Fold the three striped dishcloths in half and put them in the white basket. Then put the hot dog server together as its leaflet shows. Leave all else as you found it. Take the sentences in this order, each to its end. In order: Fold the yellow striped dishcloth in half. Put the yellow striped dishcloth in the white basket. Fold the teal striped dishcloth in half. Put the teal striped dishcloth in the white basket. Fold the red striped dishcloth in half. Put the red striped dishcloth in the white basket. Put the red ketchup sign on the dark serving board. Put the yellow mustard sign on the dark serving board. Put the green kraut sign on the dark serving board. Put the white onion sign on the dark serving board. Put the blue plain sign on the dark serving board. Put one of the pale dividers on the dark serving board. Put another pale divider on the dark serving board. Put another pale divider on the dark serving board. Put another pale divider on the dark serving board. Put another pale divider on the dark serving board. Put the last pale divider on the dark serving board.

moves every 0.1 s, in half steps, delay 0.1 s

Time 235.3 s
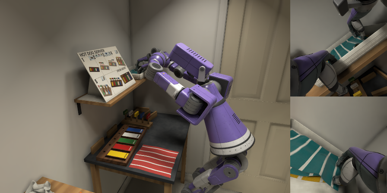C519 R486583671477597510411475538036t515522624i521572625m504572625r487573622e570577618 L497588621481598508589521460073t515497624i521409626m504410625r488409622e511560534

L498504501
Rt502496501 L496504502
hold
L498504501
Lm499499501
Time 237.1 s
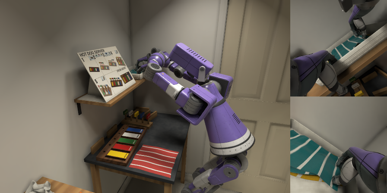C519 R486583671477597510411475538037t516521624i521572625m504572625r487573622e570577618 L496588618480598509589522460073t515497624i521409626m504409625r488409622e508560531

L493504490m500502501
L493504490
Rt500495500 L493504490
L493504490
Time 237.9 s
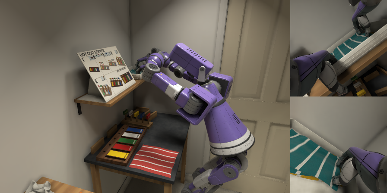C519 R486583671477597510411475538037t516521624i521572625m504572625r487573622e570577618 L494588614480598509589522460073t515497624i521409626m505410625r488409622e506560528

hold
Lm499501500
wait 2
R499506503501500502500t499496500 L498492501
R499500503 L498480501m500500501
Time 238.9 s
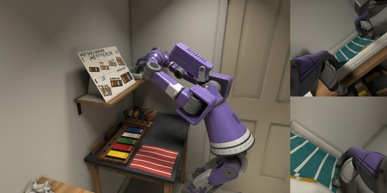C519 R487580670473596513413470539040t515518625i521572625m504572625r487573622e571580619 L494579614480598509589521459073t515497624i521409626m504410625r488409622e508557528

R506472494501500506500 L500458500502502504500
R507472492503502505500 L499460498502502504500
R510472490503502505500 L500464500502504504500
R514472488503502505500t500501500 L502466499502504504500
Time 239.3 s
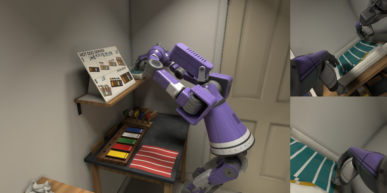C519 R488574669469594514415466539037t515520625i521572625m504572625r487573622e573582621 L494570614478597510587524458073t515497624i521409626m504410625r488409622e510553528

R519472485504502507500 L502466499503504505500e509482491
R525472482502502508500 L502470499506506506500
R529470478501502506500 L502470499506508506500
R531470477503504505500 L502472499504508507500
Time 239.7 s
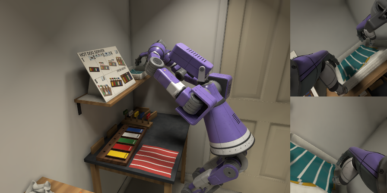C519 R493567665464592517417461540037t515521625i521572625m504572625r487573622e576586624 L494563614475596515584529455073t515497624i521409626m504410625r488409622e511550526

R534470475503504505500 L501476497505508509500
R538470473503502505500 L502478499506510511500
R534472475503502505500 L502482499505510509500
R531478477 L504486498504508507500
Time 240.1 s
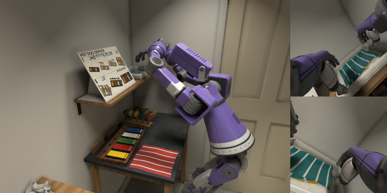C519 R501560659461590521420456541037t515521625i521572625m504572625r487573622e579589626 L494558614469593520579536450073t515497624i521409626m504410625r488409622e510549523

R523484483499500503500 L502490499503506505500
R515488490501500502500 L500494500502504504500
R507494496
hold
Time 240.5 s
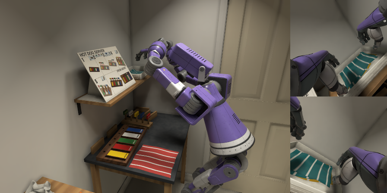C519 R504558657460589521421454541037t515521625i521572625m504572625r487573622e580589627 L494556614467592522576539448073t515497624i521409626m504410625r488409622e510549522

hold
R500502500
hold
Le493516508
Le485536519
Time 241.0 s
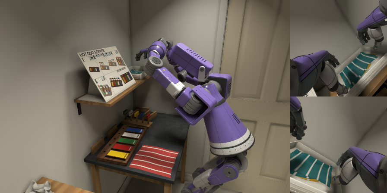C519 R504558657460589521421454541037t515521625i521572625m504572625r487573622e580589627 L494556614467592522576539448073t515497624i521409626m504410625r488409622e509550523

Le484550529
Le488550529
R500500500 Le493546529
Le498544530
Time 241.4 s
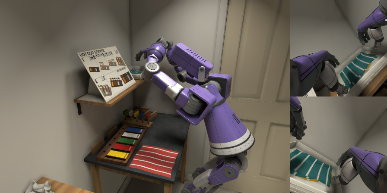C519 R504558657460589521421455541037t515521625i521572625m504572625r487573622e580589627 L494557614468592522576539448073t515497624i521409626m504410625r488409622e506560529

Le502546533
R504500498t500497499i500504500m500504500r500504500 L502502499501500502500t500495500i500504500m500504500r500503500e503542530
R512496489 L507500492t500489500i500509500m500510500r500509500e498518508
R523498479497502499500t500497500 L514502483502498504500t500488500i500511500m500512500r500511500e492498489
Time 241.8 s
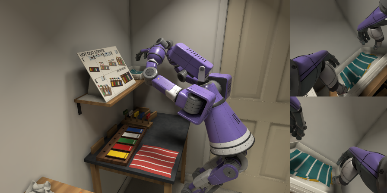C519 R505558656460589521421454541040t515520624i521575625m504574625r487575622e580589627 L495557614467592523576540448068t515495624i521412626m504412625r488411622e507567534

R533496469 L518498474503496505500t500499500i500502500m500503500r500506500e488486477
R539494459 L523500467502496504500t500494500i500503500m500501500r500505500e487480471
R539498454499502498500 L523502463502496504500t500498500i500504500m500504500e485482467
R533502451498502496500 L522504456t500496500r500503499e484488470
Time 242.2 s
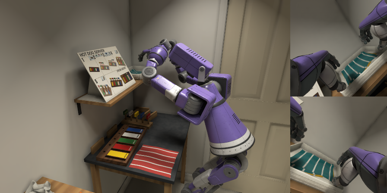C519 R512557649460589521421455542044t515517624i521576625m504576625r487577622e582591628 L499557608464590524576543451052t515486624i521419626m504419626r488421622e504565530

R528500446 L520504453500498500500t500498500i500502500m500501500e485490472
R523504445498502496500e515496508 L516508450499496498500t501489499i500505499m500502499r500501500
R517510443e525490514 L511506462t500501500i500501500m500501500
R515512451499502498500e522490511 L505502484t500501500
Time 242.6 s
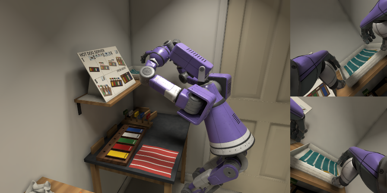C519 R519558635462590521421457544044t515517624i521576625m504576625r487577622e585592630 L503558597463590523577544453039t515479624i521425625m504424625r488423622e500564522

R506508474e515494508 Li500499500
Re503494501 L500500500500500500500
hold
hold
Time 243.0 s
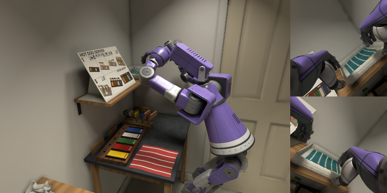C519 R519559632463590521421457544044t515517624i521576625m504576625r487577622e587591631 L503558596463590523577544453043t515482624i521424625m504424625r488423622e500564522

E505500
E523499
E553497
E587495
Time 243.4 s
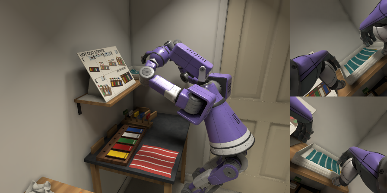C519 R519559632463590521421457544044t515517624i521576625m504576625r487577622e587591631 L503558596463590523577544453043t515482624i521424625m504424625r488423622e500564522

E616494
E636493
E641493
E633493
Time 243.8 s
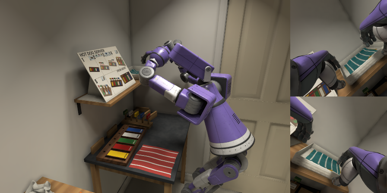C519 R519559632463590521421457544044t515517624i521576625m504576625r487577622e587591631 L503558596463590523577544453043t515482624i521424625m504424625r488423622e500564522

E612494
E580496
hold
hold
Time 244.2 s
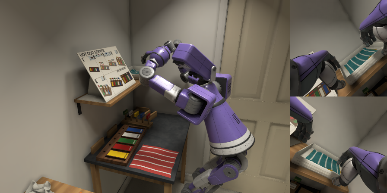C519 R519559632463590521421457544044t515517624i521576625m504576625r487577622e587591631 L503558596463590523577544453043t515482624i521424625m504424625r488423622e500564522

hold
hold
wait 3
B498501501
B491505506
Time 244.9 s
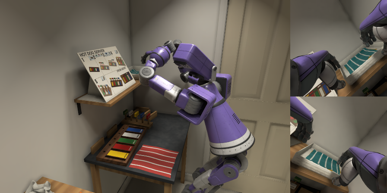C519 R519559632463590521421457544044t515517624i521576625m504576625r487577622e587591631 L503558596463590523577544453043t515482624i521424625m504424625r488423622e500564522

B480511513
R504498490500500500500 B468517520
B458522527
B450526532
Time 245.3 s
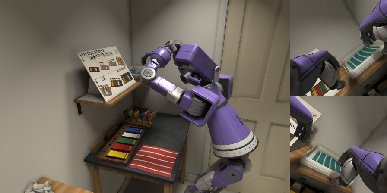C519 R518559618462591519419458541044t515517624i521576625m504576625r487577622e586591617 L503558582462590521579544457043t515482624i521424625m504424625r488423622e505564503

B446528534
R501498498 B445529535
B445528536
B450526533
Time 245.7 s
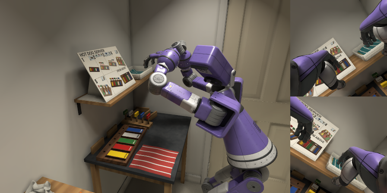C519 R519559588460591515416458533044t515517624i521576625m504576625r487577622e586591596 L508558551460590518582544464043t515482624i521424625m504424626r488423622e515564477

B456523529
B465519523
B474514517
B486508509
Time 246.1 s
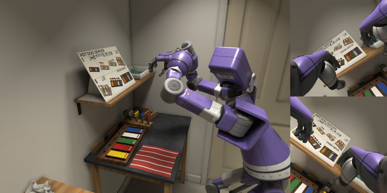C519 R523559557459590512413457525044t515517624i521576625m504576625r487577622e589591571 L515558519458590514585544472043t515482624i521424625m504424625r488423622e530564445

hold
hold
hold
hold
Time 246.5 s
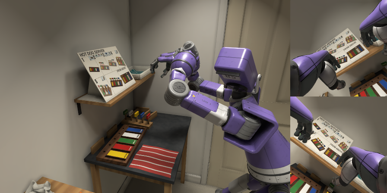C519 R523559555459590511413457524044t515517624i521576625m504576625r487577622e589591570 L516558516458590514586544473043t515482624i521424625m504424625r488423622e530564444

L503498497
hold
hold
hold
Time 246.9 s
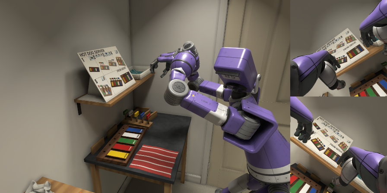C519 R523559555459590511413457524044t515517624i521576625m504576625r487577622e589591570 L516558517458590514586544473043t515482624i521424625m504424625r488423622e530564444

hold
hold
E495500
E476499
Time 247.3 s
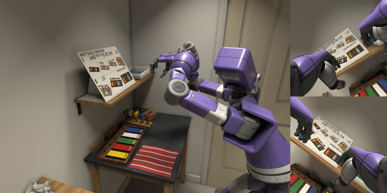C519 R523559555459590511413457524044t515517624i521576625m504576625r487577622e589591570 L516558517458590514586544473043t515482624i521424625m504424625r488423622e530564444

E446498
E412496
E383495
E362494
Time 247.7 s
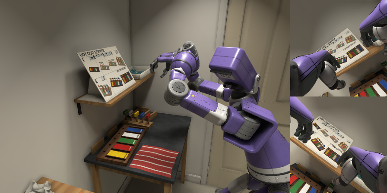C519 R523559555459590511413457524044t515517624i521576625m504576625r487577622e589591570 L516558517458590514586544473043t515482624i521424625m504424625r488423622e530564444

E351494
E353494
E366494
E389495
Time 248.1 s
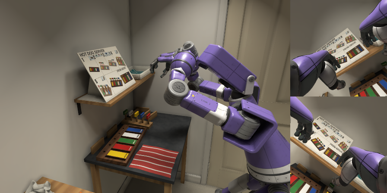C519 R523559555459590511413457524044t515517624i521576625m504576625r487577622e589591570 L516558517458590514586544473043t515482624i521424625m504424625r488423622e530564444

E423496
hold
hold
hold
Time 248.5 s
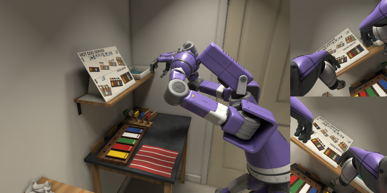C519 R523559555459590511413457524044t515517624i521576625m504576625r487577622e589591570 L516558517458590514586544473043t515482624i521424625m504424625r488423622e530564444

hold
hold
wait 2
R502514499499504498500t500503500i500497500m500497500r500497500e510502508 L497516499499504498500r500503500e496500486
R504532498498508496500t501506499i500498500m500499500e522506519 L495532498498506496500t500494499i500503500m500502499e490502474
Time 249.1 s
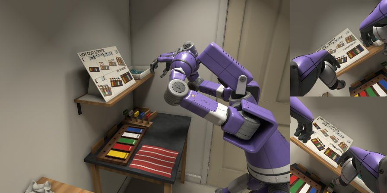C519 R523559555459590511413457524044t515517624i521576625m504576625r487577622e589591570 L516558517458590514586544473043t515482624i521424625m504424625r488423622e530564444

R506548495498512496500t500502500m500498500e530510524 L491550495498510495500t500498500i500502500m500502500r500502500e487506462
R508560494498516495500t500503500i500499500e536508526 L489562494498512495500t500496500i500502500m500502500e485510452
R508570494499516492500t500508499i500496500m500497500e538508527 L487572491497512493500t501490498i500506499m500504499e485518452
R508576494499514492500t500499500i500499500m500499500e537510525 L488578488496512491500t500501500i500501500m500501500e481532458
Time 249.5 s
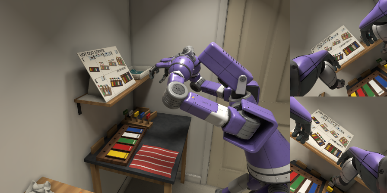C519 R525571554463592514415461534037t515522624i521574625m504574625r487574622e597593576 L514570516463592515585540465037t515478624i521426625m504426625r488426622e527566433

R508576494497510493500e530522517 L487580486496508491500e483544466
R506576493497504493500m500501500e520532511 L487578486496504491500i500497501e483546472
R502576490497500493500 L488578483497502493500m500499500e486544473
R500574485497500493500 L488574479499500492500
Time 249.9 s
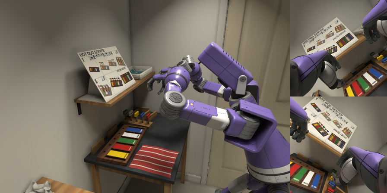C519 R526588553469594514415466540038t515521624i521573625m504573625r487574622e602600579 L511588513470594514585533460037t515479624i521427625m504427625r488426622e523576427

R496574477497500493500 L490574474497498493500
R492574473497498493500 L490574472497498493500
R488574468497498493500 L489574470497498493500
R484574465497498493500 L490574467497498493500
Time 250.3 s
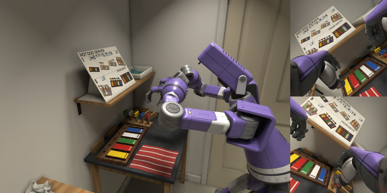C519 R526604548474596512413472540038t515520624i521573625m504573625r487574622e602608578 L509604507475596512587528460038t515480624i521426626m504426625r488426622e522586420

R485574461497498493500 L492574467497498493500e500534461
R485576461497498493500 L491574465497498493500e502534462
R485576463497498493500 L490574467497498493500e503536463
R486576465497498493500 L490576467497498493500
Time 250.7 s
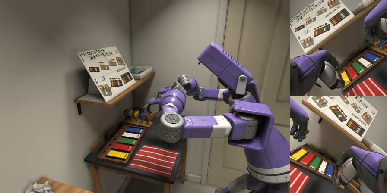C519 R522621539480597509411478539038t515520624i521573625m504573625r487574622e599616574 L507620499479597509589522461038t515480624i521426626m504426625r488426622e522594411

R490572467497498493500 L491574469497498493500
R492576467497498493500e497530484 L491576469497498493500
R492574467496498491500 L490574467496498491500
R493572466496498491500 L490572467496500491500
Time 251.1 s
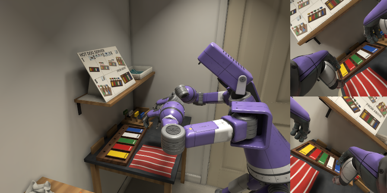C519 R520637532485599507409484538038t515520624i521573625m504573625r487574622e598623570 L505637493485599507591517461038t515480624i521426626m504426625r488426622e524602404

R493576464496500491500 L491576465496500491500
R492574462496500491500 L491574465496498491500
R493574466496498491500 L491574469496498491500
R495576469496498491500 L492576473496500491500
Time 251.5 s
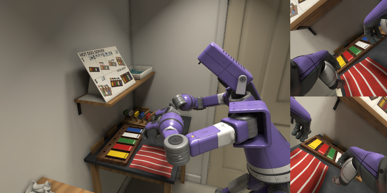C519 R519651525492600504408491538038t515520624i521573625m504573625r487574622e596629565 L504651486491600504592510462038t515480624i521426626m504426625r488426622e526607398

R496576476497500493500 L494576476497500493500
R495578480498500495500 L495578480498498495500
R499578487498500495500 L496578486498498495500e509526496
R501576493 L497576493498500496500e507524501
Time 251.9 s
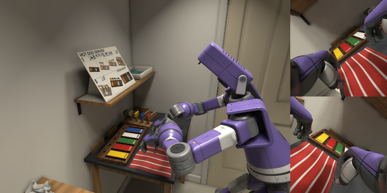C519 R518670518498600501408498538038t515520624i521573625m504573625r487574622e597638559 L503670480498600501593502462038t515480624i521426626m504426625r488426622e529615395

R500568496497500499500 L499568498499500498500e506526504
R499560498 L502560499499500498500e505524506
R500542500 L499544498
R500528500500500500500 L499528498
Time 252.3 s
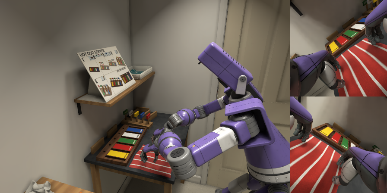C519 R518683518500600500407500538038t515520624i521573625m504573625r487574622e599642557 L503683479500600500593500462038t515480624i521426626m504426625r488426622e530619396

R500516500 L502516499
hold
hold
R500504500 L500502500
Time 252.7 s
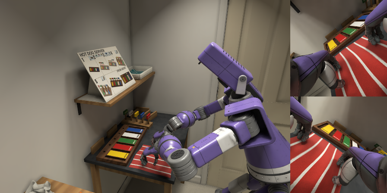C519 R518687518500600500407500538038t515520624i521573625m504573625r487574622e600643557 L502687479499600500593500462038t515480624i521426626m504426625r488426622e531621396

R500508500 L500506500
R500510500 L500512500501500497500
R500512500 L500514500
R500514500 L501512502
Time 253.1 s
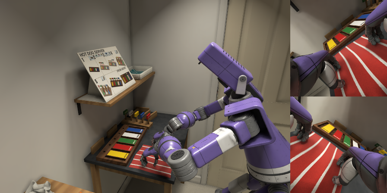C519 R518689518500600500407500538038t515520624i521573625m504573625r487574622e601644556 L502689479501600500593500462038t515480624i521426626m504426625r488426622e531622396

R500514500 L501512502
R500510500 L498510501
R500506500499500498500 L498508501
R500504500 L500504500
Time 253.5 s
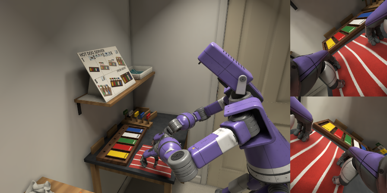C519 R518691518500600500407500538038t515520624i521573625m504573625r487574622e601645556 L502691479501600500593500462038t515480624i521426626m504426625r488426622e531623397

hold
hold
hold
R500504500 L500504500
R500506500 L500508500
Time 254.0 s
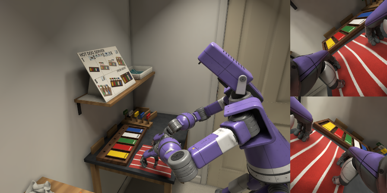C519 R518692518500600500407501538038t515520624i521573625m504573625r487574622e601645556 L502692479500600500593500462038t515480624i521426626m504426625r488426622e532623397

R500508500 L500508500
R500510500 L502510499
Rm500501501
Ri501501501 Li501499500
Rm500502501
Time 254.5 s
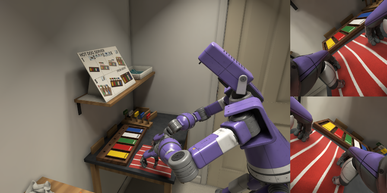C519 R518692518500600500408500538038t515520624i521572625m504573625r487574622e601645555 L502692479500600501593500462038t515480624i521427625m504426625r488426622e532623397

Lt500500501
R502508499 L500508500m500500501
Ri501502501
Rm500502501
Rt500500501i501502500
Ri501503500m500502501 Lm500499500
Rm500503501 Lt500501500
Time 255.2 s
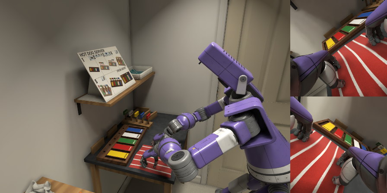C519 R518692518500600500408500538038t515521625i522574626m504573625r487574622e601645555 L502692480500600500593500462038t515480625i521426625m504427625r488426622e532623397

Rt500503500i500497500m500498500r500497500 Lt500496500i500502500m500503500r500503500
Rt500507500i499494500m500495500r500495500 Lt500494500i500505500m500505500r500505500
Rr500495500 Lr500505500
R501508502t500503500i500493500m500494500r500495500 Lt500498499i500505500m500505500r500505500
Rt501502499i500493500m500494500r500495500 L499508498i500505500m500505500r500505500
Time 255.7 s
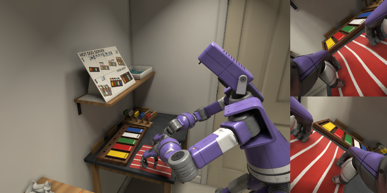C519 R518692517500600500407500538034t514521625i521569626m504570626r487569622e601645555 L503692480501600500593500462033t514479625i521430625m504431625r488431622e532623397

Ri500493500m500494500r500495500 Li500506500m500505500r500505500
R503508501502500499500i500492499m500494499r500494500 Li500506500m500505500r500505500
R504510500i500492499m500494499r500494500 Li500506500m500505500r500505500
Ri500496499m500494500r500494500 L505510498i499507499m500506499r500505500
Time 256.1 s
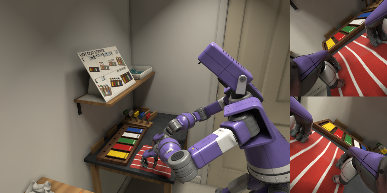C519 R518692518500600500407500538026t515523624i521565626m504563625r487562622e601645555 L502692480500600501593501462028t515478624i522433626m504436626r488438622e532623397

Rm500495500r500494500 Li499503499m500506500r500506500
Rm500495500r500494500 Lm500505500r500506500
Rm500495500r500494500 Lm500505500r500506500
Rm500495500r500494500 Lm500505499r500506500
